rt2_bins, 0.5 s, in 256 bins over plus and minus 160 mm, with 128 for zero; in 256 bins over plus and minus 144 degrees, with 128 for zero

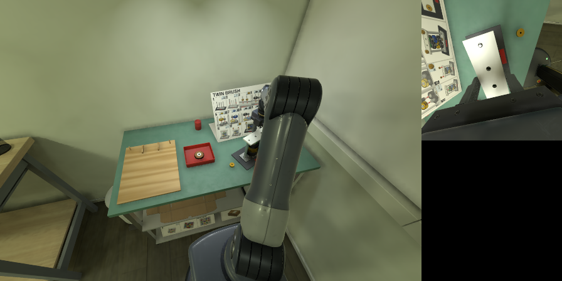R 515 -268 984, -1 0 -100, -94 -34 1, 55. Base. Head -16 46. Camera 19 130 1543, 67 -19 -72, -28 -96 0

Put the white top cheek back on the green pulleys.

0 128 128 119 128 128 128 149 128 128 128 128 128
